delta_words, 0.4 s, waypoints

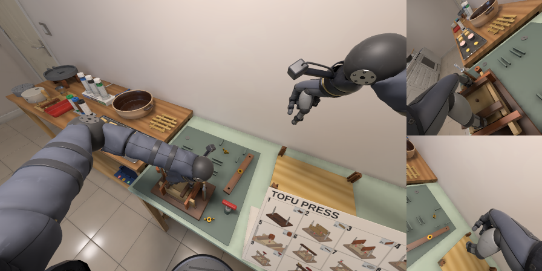R 266 290 359, 0 100 0, 10 0 99, 17, tips 15 24 124, 15 69 125, 6 43 74, -10 40 66, -22 39 60. L -88 587 306, 1 100 1, 88 0 -48, 82, tips 14 0 125, 24 -98 126, 7 -96 126, -10 -43 56, -22 -42 51. Base. Camera 1512, 0 72 69, 100 0 0

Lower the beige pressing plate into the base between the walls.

R down 1 close 1t500500500i500501500m501500500r499500500l500500500 L down 4 tipnear 1 close 15t501493500i500501500m500506500r500500500l500500500 B500500500
